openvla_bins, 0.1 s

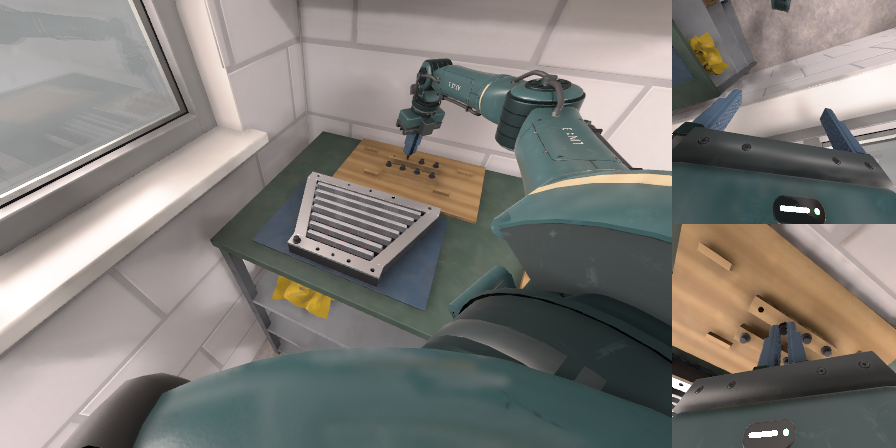R 218 -220 763, -4 58 81, 94 -25 23, 10. L -386 36 185, 0 68 73, -82 42 -39, 110. Base. Head -35 47. Camera 471, 0 -68 -73

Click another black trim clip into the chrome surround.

121 129 114 128 128 128 1 128 128 128 128 128 128 255 128 128 128 128 128
